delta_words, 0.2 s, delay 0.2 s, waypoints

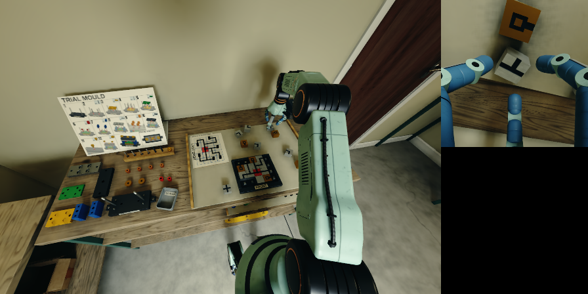R 295 622 632, -1 100 -1, -100 -1 4, 54, tips 0 -35 147, 30 18 147, -30 18 146. Base. Camera 682, 0 80 59, 100 0 0

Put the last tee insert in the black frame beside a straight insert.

R right 1 down 1 away 2 tipaway 0t500500500i500500500m500500500 B499500500
